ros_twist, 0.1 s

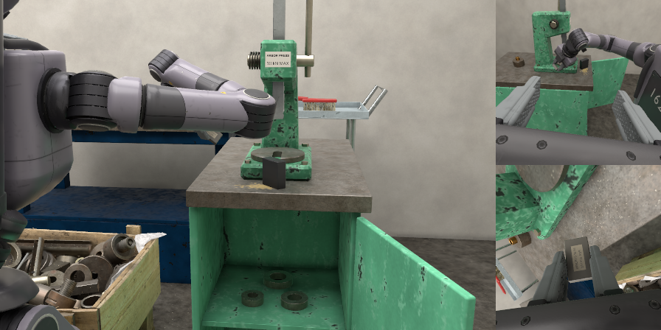R 453 -375 908, 51 -37 -78, -63 46 -63, 31. L 332 64 1114, 4 -98 -20, -99 -1 -16, 94. Camera -837 -627 1121, 97 11 -23, 11 -99 0

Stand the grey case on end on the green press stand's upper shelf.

right_twist: {linear: {x: -0.129, y: -0.046, z: 0.029}, angular: {x: 0.38, y: -0.07, z: -0.18}}
right_gripper: {position: 0.023}
left_twist: {linear: {x: 0.000, y: -0.001, z: 0.000}, angular: {x: 0.00, y: 0.00, z: 0.00}}
left_gripper: {position: 0.094}
